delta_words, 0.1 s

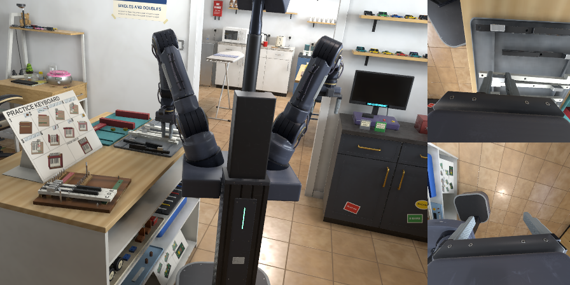R 561 436 1686, 0 100 0, 100 0 6, 110. L -186 628 1712, 0 100 0, -95 0 31, 27. Base. Camera 1544, 3 35 93, 100 -8 0

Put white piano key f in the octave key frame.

R right 0 L left 10 up 38 near 17 cw 5 close 27 B500500500
